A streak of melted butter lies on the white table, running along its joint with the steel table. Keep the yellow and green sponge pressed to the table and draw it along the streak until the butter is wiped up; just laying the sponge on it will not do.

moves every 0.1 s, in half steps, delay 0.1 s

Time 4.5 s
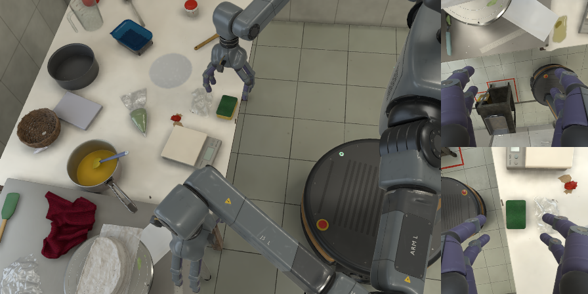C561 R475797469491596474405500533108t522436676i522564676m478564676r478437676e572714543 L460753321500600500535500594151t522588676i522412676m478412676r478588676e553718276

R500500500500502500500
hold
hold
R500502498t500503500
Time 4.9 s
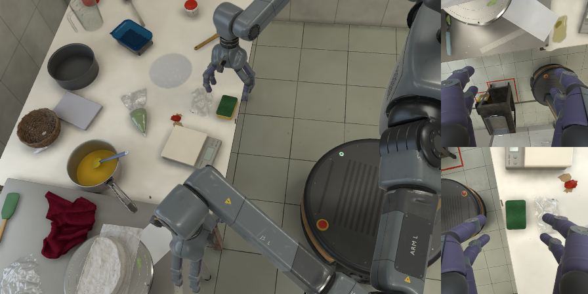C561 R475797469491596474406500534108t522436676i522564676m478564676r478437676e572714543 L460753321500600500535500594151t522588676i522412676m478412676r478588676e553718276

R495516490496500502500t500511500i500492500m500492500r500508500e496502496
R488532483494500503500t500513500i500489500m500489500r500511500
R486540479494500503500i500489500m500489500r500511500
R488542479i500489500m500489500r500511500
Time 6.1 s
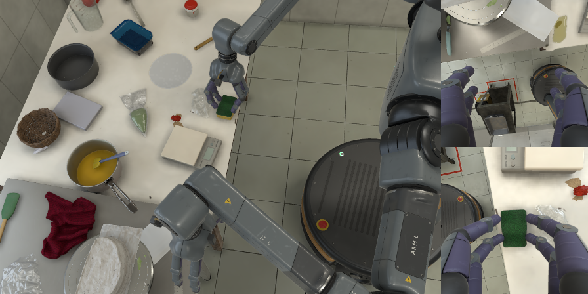C561 R472809463489595469406500533045t522467676i522531676m478532676r478468676e568720540 L460753321500600500535500594151t522588676i522412676m478412676r478588676e554717276

Rt500504500i500498500m500497500r500503500
Rt500506499i500495499m500494499r500506499
Rt500510498i500489497m500488497r500512497
R500498500t500501500i500502500m500499500r500501500
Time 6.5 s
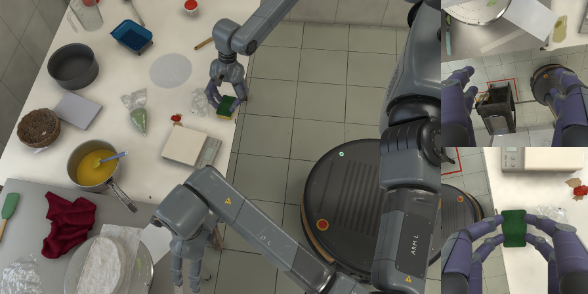C561 R472809463489595469406500533036t522471675i522526675m478529676r478471676e568720540 L460753321500600500535500594151t522588676i522412676m478412676r478588676e554717276

R500488500t500498501
R500474498m500504501r500496501
R499452494i500503501m500502500r500498500e500476504
R498436484e492470499
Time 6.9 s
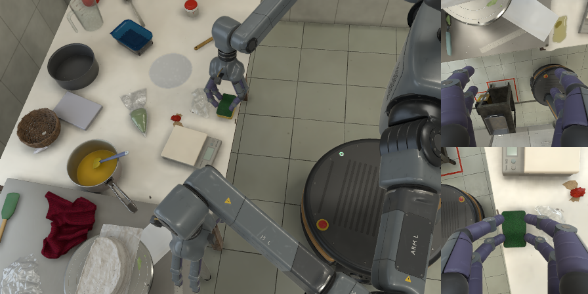C561 R472805463489595469406500533038t522471676i522528675m478530676r478470676e568719540 L460753321500600500535500594151t522588676i522412676m478412676r478588676e554717276

R494436464
R493450450m500499500r500502500
R494470456m500498500
R497486470
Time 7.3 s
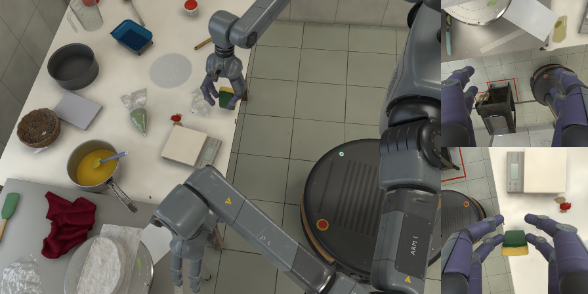C561 R471793455489595469406500533039t522471676i522529676m478531676r478469676e566714539 L460753321500600500535500594151t522588676i522412676m478412676r478588676e553718276

R499494486m500497499r500503499
hold
Rm500497499
hold
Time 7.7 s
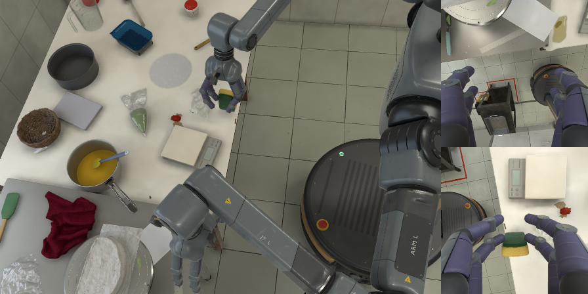C561 R470792452489595470406500533039t522471676i522529676m478530676r478470676e564713537 L460753321500600500535500594151t522588676i522412676m478412676r478588676e553718276

Rm500497500r500502500
hold
hold
hold
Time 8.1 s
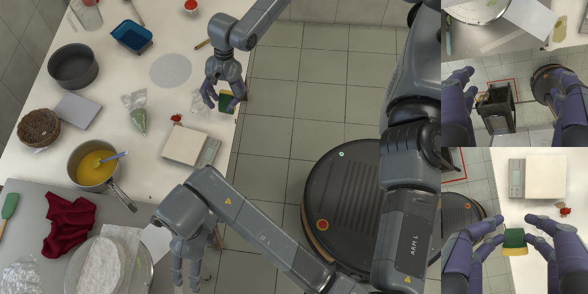C561 R470792452489595469406500533039t522471676i522529676m478529676r478471676e564713537 L460753321500600500535500594151t522588676i522412676m478412676r478588676e553718276

hold
Rr500502499
hold
hold
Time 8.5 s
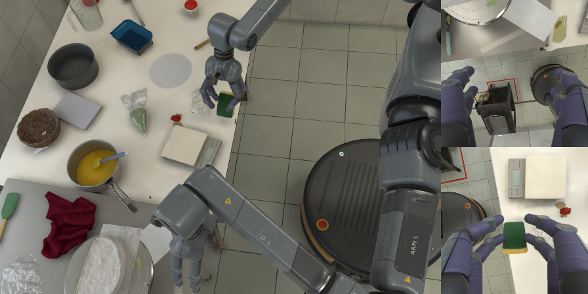C561 R470792452489595469406500533039t522471676i522529676m478528676r478471676e564713537 L460753321500600500535500594151t522588676i522412676m478412676r478588676e553718276

Rr500502500
Rm500499499
hold
hold
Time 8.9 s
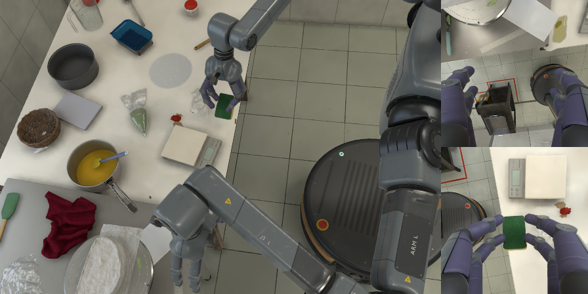C561 R470792452489595469406500533039t522471676i522529676m478529676r478471676e564713537 L460753321500600500535500594151t522588676i522412676m478412676r478588676e553718276

Rm500499500
Rr500501500
hold
hold
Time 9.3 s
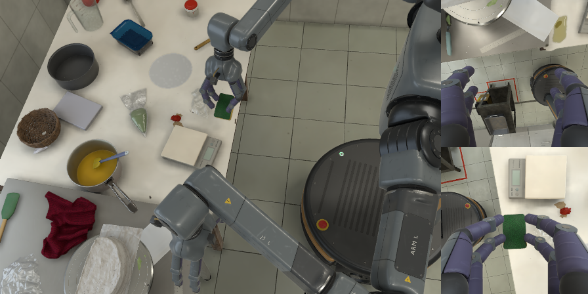C561 R470792452489595469406500533039t522471676i522529676m478529676r478471676e564713537 L460753321500600500535500594151t522588676i522412676m478412676r478588676e553718276

hold
Rm500501500r500499500
Rm500501500
hold
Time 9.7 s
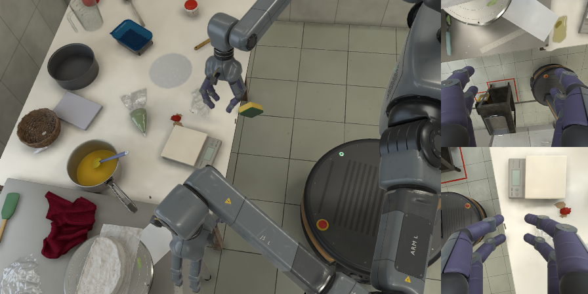C561 R470792452489595469406500533039t522471676i522529676m478529676r478471676e564713537 L460753321500600500535500594151t522588676i522412676m478412676r478588676e553718276

hold
hold
hold
hold
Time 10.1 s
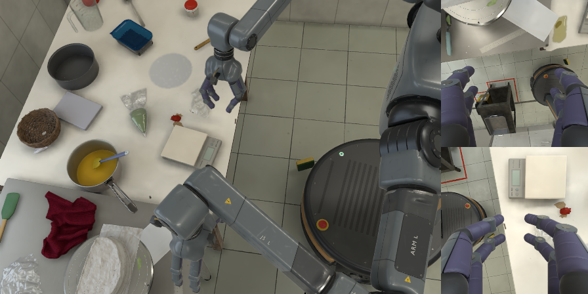C561 R470792452489595469406500533039t522471676i522529676m478529676r478471676e564713537 L460753321500600500535500594151t522588676i522412676m478412676r478588676e553718276

hold
hold
hold
hold
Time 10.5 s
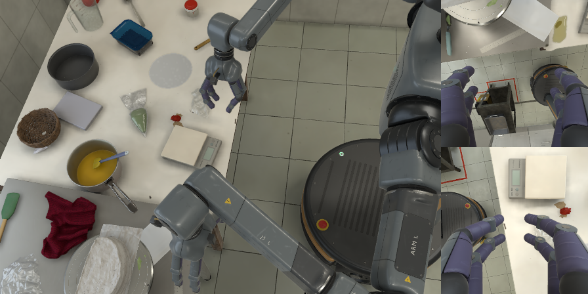C561 R470792452489595469406500533039t522471676i522529676m478529676r478471676e564713537 L460753321500600500535500594151t522588676i522412676m478412676r478588676e553718276

R511500507t500493500i500507500m500507500r500493500
R524500516500498500500t500485500i500515500m500515500r500485500
R545500528498494500500t500478500i500523500m500522500r500478500
R564502540498492500500t500475500i500526500m500526500r500474500e561494542
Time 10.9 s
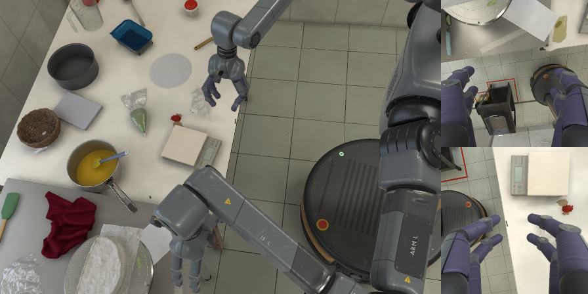C561 R476792456489594469405500532066t522457676i522542676m478542676r478458676e569713541 L460753321500600500535500594151t522588676i522412676m478412676r478588676e553718276

R579502548498490498500t500474500i500527500m500527500r500472500e573494545
R586502554498488498500i500519500m500520500e581494544 Le502504500
R588504555498488498500
R588504553498488498500
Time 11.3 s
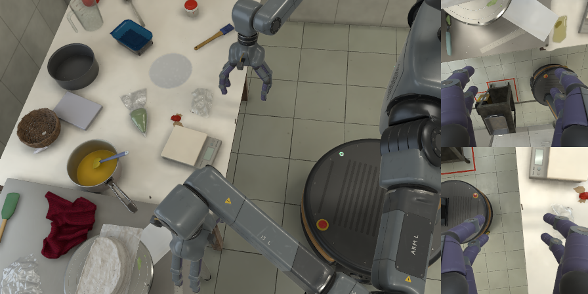C561 R492792465491594467403500525116t522432676i522567676m478568676r478432677e582712549 L460753321500600500535500594151t522588676i522412676m478412676r478588676e554718276

R588502553498488498500t500499500
R588506555498488498500
R588510553498488498500
R588516551498486496500
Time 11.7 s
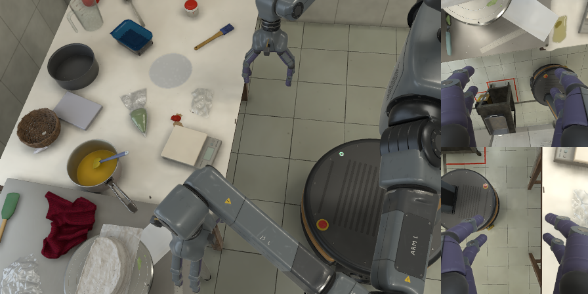C561 R511793477494593464401500516119t522431676i522569676m478570676r478431676e604712556 L460753321500600500535500594151t522588676i522412676m478412676r478588676e553718276

R585530550500486496500
R583544544500486498500
R574558537498486498500
R567570531498486498500
